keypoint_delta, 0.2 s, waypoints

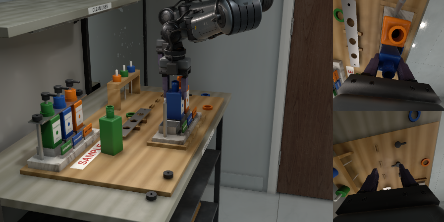R 11 433 1688, 0 100 0, 96 0 -29, 58. L 27 437 1368, 0 100 0, 96 0 -29, 49. Base. Camera 580, 0 34 94, 100 0 0

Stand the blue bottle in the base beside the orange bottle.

R501500500499500500499500500 L500504500493500502507500498 B500500500
